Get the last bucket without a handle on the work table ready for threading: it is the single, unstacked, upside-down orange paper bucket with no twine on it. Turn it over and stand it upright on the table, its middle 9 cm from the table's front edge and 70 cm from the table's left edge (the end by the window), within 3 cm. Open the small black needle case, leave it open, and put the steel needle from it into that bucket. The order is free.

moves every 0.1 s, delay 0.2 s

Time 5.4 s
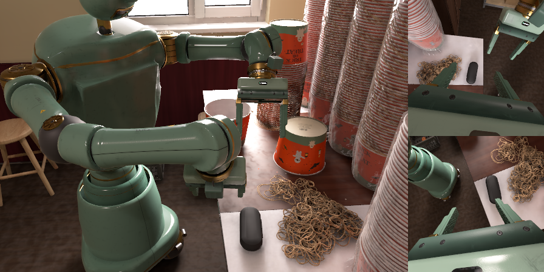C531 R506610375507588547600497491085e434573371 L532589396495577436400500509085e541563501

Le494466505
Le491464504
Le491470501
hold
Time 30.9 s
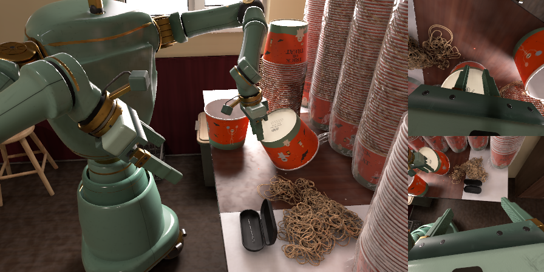C531 R483578361563574523535500406109e385569358 L541627457525597506476500597030e538543517

L487509497
L485509497501500499500
L482509496501500498500
L480507495501500497500
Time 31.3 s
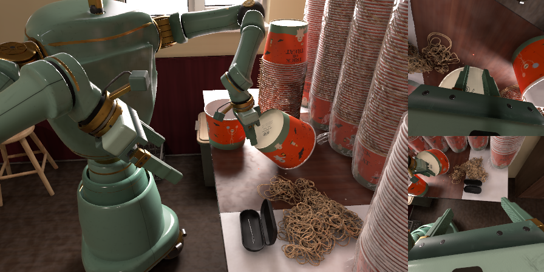C531 R483578361563574523535500406109e385569358 L536630455527596507476500597030e538544513

L480505495
L484503496500500499500
L488502498500500499500
hold
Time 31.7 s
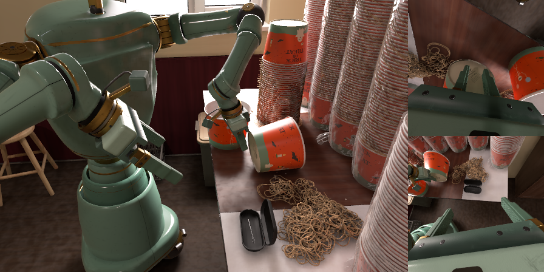C531 R483578361563574523535500406109e385569358 L528633453530595508475499597030e537545506

L498500500
hold
hold
hold
